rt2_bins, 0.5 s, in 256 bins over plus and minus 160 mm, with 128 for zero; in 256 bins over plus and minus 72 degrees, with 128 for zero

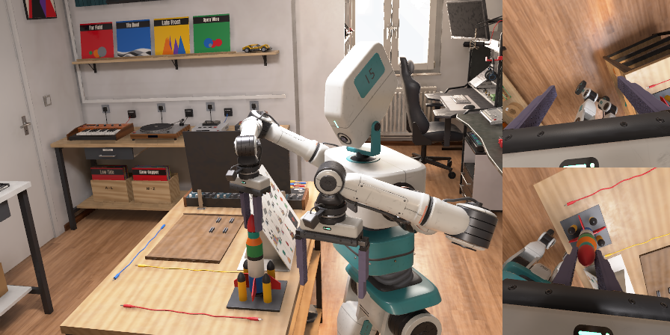R 418 -54 251, -1 0 -100, 50 -86 0, 34. L 364 392 283, 0 0 -100, 70 -71 0, 128. Base. Camera 780 1282 890, -25 -92 -31, -96 29 -7

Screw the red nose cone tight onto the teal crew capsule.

0 128 128 128 128 127 26 198 128 128 128 128 128 128 0 128 128 128
